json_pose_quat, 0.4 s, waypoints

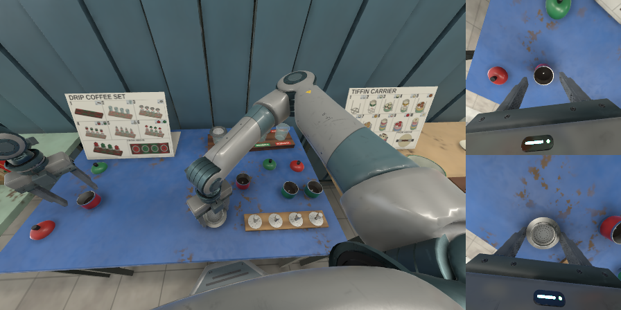R 349 1 23, 0 0 -100, 42 -91 0, 86. L 510 464 80, 0 0 -100, 50 -86 0, 82. Base. Head -13 49. Camera 131 -15 595, 64 -15 -75, -22 -97 0
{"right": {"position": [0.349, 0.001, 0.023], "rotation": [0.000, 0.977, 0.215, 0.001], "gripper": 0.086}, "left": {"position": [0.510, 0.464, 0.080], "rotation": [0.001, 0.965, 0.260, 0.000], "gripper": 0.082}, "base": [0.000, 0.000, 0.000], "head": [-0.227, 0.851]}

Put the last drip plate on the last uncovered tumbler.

{"right": {"position": [0.421, -0.086, 0.096], "rotation": [0.003, 0.977, 0.215, -0.001], "gripper": 0.080}}
